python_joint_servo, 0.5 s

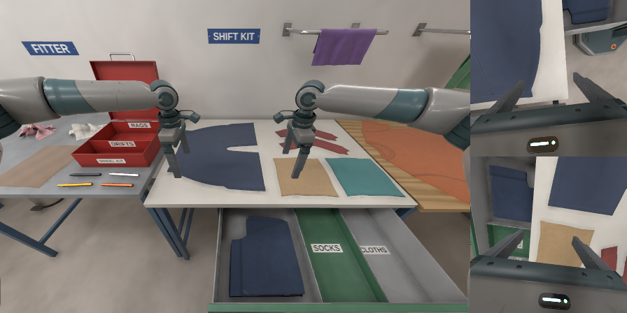R joints 103 41 -99 103 99 -87 -29, 604 -213 350, 0 0 -100, 100 0 0, 128. L joints 108 39 -107 103 102 -82 -29, 606 207 350, 0 0 -100, -100 0 0, 128. Torso joints 656. Base. Head 0 40. Camera 141 1 771, 76 0 -65, 0 -100 0
right.servo_j([1.791, 0.709, -1.730, 1.796, 1.729, -1.516, -0.501])
right.gripper.move(0.128)
left.servo_j([1.882, 0.676, -1.861, 1.792, 1.780, -1.429, -0.500])
left.gripper.move(0.128)
torso.move(0.656)
base.move(0.000, 0.000, 0.000)
head.move(0.001, 0.699)

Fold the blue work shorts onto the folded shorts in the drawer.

right.servo_j([1.793, 0.712, -1.729, 1.802, 1.729, -1.516, -0.499])
left.servo_j([1.884, 0.676, -1.861, 1.798, 1.779, -1.430, -0.496])
base.move(0.091, 0.082, -0.001)
